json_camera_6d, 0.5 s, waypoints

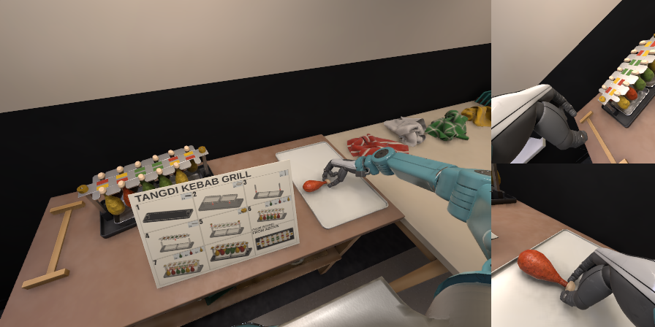R 328 70 785, -31 75 58, -37 -66 65, 9, tips 15 28 124, 16 61 126, 6 44 74. L -502 54 361, 0 70 72, 34 68 -66, 20, tips 15 -22 124, 15 -71 126, 6 -43 74. Base. Head -20 46. Camera 629, 0 -70 -71
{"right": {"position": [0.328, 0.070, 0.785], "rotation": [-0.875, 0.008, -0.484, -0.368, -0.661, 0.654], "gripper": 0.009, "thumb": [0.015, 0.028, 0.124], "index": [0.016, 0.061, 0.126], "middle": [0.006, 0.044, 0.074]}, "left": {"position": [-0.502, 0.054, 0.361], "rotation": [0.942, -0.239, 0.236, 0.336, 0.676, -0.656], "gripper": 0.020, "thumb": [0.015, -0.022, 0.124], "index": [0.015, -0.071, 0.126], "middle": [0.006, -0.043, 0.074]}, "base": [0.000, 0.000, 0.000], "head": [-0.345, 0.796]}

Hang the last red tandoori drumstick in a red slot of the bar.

{"right": {"position": [0.325, 0.054, 0.767], "rotation": [-0.901, 0.088, -0.424, -0.371, -0.660, 0.653], "gripper": 0.000, "thumb": [0.015, 0.035, 0.123], "index": [0.016, 0.055, 0.124], "middle": [0.006, 0.044, 0.069]}, "left": {"position": [-0.502, 0.054, 0.361], "rotation": [0.942, -0.239, 0.236, 0.336, 0.676, -0.656], "gripper": 0.021, "thumb": [0.015, -0.022, 0.124], "index": [0.015, -0.071, 0.126], "middle": [0.006, -0.043, 0.074]}, "base": [0.000, 0.000, 0.000], "head": [-0.343, 0.796]}
